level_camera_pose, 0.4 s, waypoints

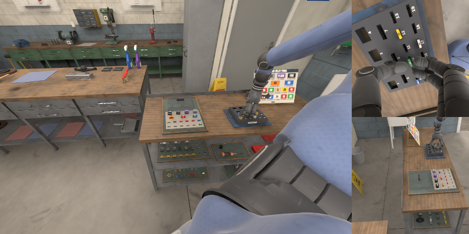R 491 548 687, 0 100 -3, -32 -3 -95, 12, tips 0 -18 159, 15 17 160, -15 16 160. Base. Head -37 40. Camera 612, 0 65 76, 100 0 0
R623637422500600497468497405012t500500500i500500500m500500500 B500500500 E500500

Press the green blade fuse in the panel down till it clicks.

R623634420500600494469494405012 E501500
